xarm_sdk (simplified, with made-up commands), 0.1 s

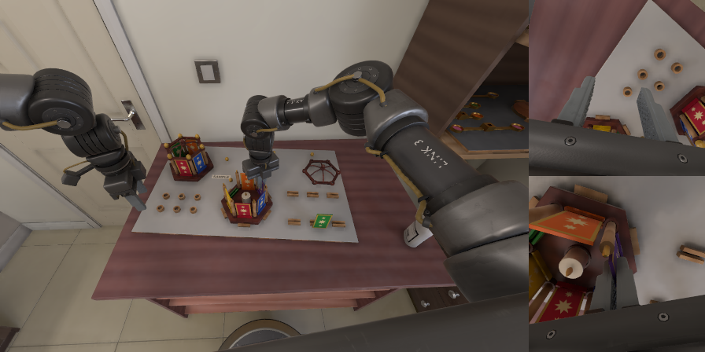R 588 -69 92, 0 0 -100, 32 -95 0, 3. L 498 271 205, 0 0 -100, 98 19 -1, 50. Base. Camera 128 -11 663, 65 -10 -75, -15 -99 0
right.set_servo_cartesian([587.8, -68.5, 92.5, 179.9, -0.1, 18.8])
right.set_gripper_position(20)
left.set_servo_cartesian([497.9, 270.9, 204.5, -179.7, 0.0, 100.8])
left.set_gripper_position(388)
base.move(0.0, 0.0, 0.0)

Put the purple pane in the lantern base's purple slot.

right.set_servo_cartesian([587.8, -69.4, 87.3, 179.9, -0.1, 18.8])
right.set_gripper_position(0)
left.set_servo_cartesian([497.9, 270.8, 204.6, -179.7, 0.0, 100.8])
